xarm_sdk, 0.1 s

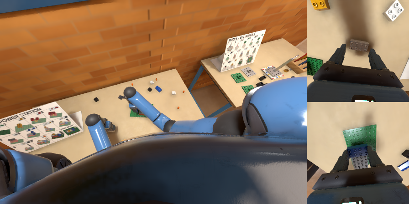R 427 54 835, 1 0 -100, 97 -26 1, 57. L 317 281 797, 0 0 -100, 17 99 0, 70. Base. Camera 90 -13 1582, 42 -9 -90, -22 -98 0
right.set_servo_cartesian([426.5, 54.3, 835.4, 179.7, 0.0, 75.2])
right.set_gripper_position(511)
left.set_servo_cartesian([316.9, 281.2, 796.6, -179.9, -0.1, 170.1])
left.set_gripper_position(636)
base.move(0.0, 0.0, 0.0)

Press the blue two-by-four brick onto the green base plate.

right.set_servo_cartesian([424.4, 54.6, 817.3, 179.9, 0.0, 74.5])
right.set_gripper_position(422)
left.set_servo_cartesian([317.0, 281.2, 796.5, -179.9, 0.0, 170.2])
base.move(0.1, -0.1, 0.0)
